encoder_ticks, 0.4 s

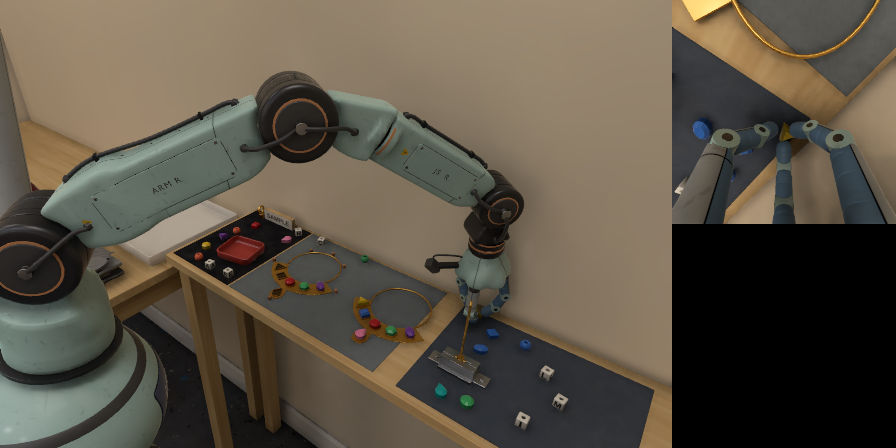R joints 14 54 62 7 52 -49, 640 -148 18, 10 4 -99, 85 51 11, 16, tips 0 -17 146, 14 8 146, -13 8 146. Torso joints 286. Camera 93 -640 608, 39 77 -50, 89 -45 0
2208,2657,2755,2128,2645,1493,16,0,-17,146,14,8,146,-13,8,146,286

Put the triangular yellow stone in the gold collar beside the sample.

2208,2655,2757,2101,2668,1510,17,0,-16,147,14,8,147,-14,9,147,286
